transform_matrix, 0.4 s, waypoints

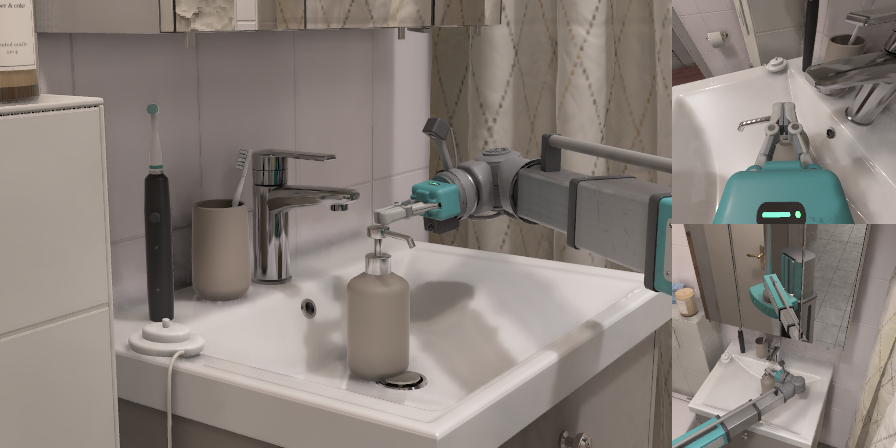R 468 -570 105, 80 59 -15, 59 -81 0, 0. Camera 483 694 353, 4 -98 -20, -100 -4 0
matrix: 0.120 0.592 0.797 0.468 0.082 -0.806 0.586 -0.570 0.989 -0.004 -0.145 0.105; gripper: 0.000

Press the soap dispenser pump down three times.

matrix: 0.226 0.592 0.774 0.469 0.160 -0.806 0.570 -0.569 0.961 -0.005 -0.278 0.078
